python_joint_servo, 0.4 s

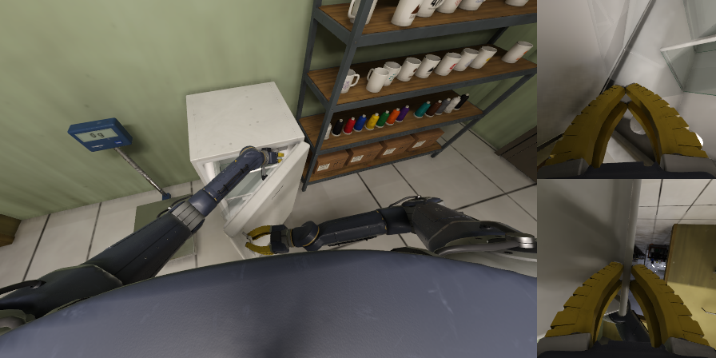R joints 31 40 -98 117 -19 -12 53, 271 40 755, 15 92 -38, -99 15 -1, 9. L joints 36 2 -52 65 56 -45 30, 672 -161 742, 42 -66 -63, 45 75 -48, 0. Camera 89 -10 1471, 54 -8 -84, -14 -99 0
right.servo_j([0.534, 0.704, -1.712, 2.038, -0.331, -0.215, 0.931])
right.gripper.move(0.009)
left.servo_j([0.634, 0.031, -0.913, 1.140, 0.982, -0.791, 0.523])
left.gripper.move(0.000)

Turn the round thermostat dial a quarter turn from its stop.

right.servo_j([0.530, 0.700, -1.713, 2.037, -0.331, -0.212, 0.932])
right.gripper.move(0.000)
left.servo_j([0.633, 0.056, -0.909, 1.176, 0.997, -0.809, 0.529])
